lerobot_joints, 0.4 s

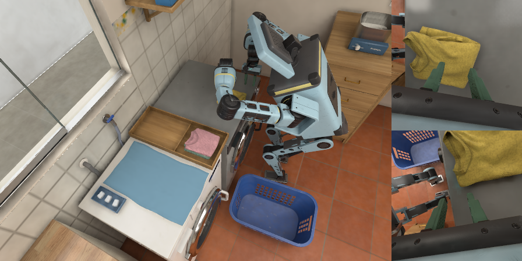R joints 137 35 -86 135 -75 75 18, 330 -54 938, -1 27 -96, 99 -12 -4, 40. L joints 140 21 -95 103 107 -87 -16, 460 43 938, -1 -1 -100, 99 -13 -1, 47. Torso joints 321. Base. Camera 244 1070 2023, 24 -53 -82, -95 -28 -10
{"right_j1.pos": 137.4, "right_j2.pos": 34.7, "right_j3.pos": -86.2, "right_j4.pos": 134.8, "right_j5.pos": -75.4, "right_j6.pos": 74.7, "right_j7.pos": 18.3, "right_grip.pos": 36, "left_j1.pos": 140.5, "left_j2.pos": 21.1, "left_j3.pos": -94.8, "left_j4.pos": 103.1, "left_j5.pos": 107.0, "left_j6.pos": -87.5, "left_j7.pos": -16.5, "left_grip.pos": 42, "t1.pos": 320.8, "forward.pos": 0.0, "left.pos": 0.0, "turn_left.pos": 0.0}

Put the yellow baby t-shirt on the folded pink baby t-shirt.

{"right_j1.pos": 137.5, "right_j2.pos": 34.8, "right_j3.pos": -86.1, "right_j4.pos": 134.8, "right_j5.pos": -75.3, "right_j6.pos": 74.8, "right_j7.pos": 18.2, "right_grip.pos": 36, "left_j1.pos": 139.0, "left_j2.pos": 16.6, "left_j3.pos": -97.1, "left_j4.pos": 95.3, "left_j5.pos": 105.4, "left_j6.pos": -86.2, "left_j7.pos": -20.3, "left_grip.pos": 42, "t1.pos": 320.1, "forward.pos": -0.1, "left.pos": -0.1, "turn_left.pos": 0.0}
